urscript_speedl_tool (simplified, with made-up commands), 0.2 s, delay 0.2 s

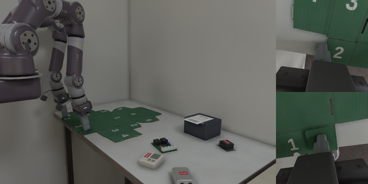R -236 352 949, 16 98 13, 62 0 -78, 0. L -406 360 1168, 16 98 12, 61 0 -79, 0. Base. Camera 375, 0 19 98, 100 0 0

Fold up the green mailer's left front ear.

right: speedl(in_tool([0.000, 0.000, 0.000, 0.00, 0.00, 0.00]), a=5)
right: rq_move(254)
left: speedl(in_tool([0.016, 0.013, -0.066, 0.00, 0.00, 0.00]), a=5)
left: rq_move(255)
set_base([0.000, 0.000, 0.00])
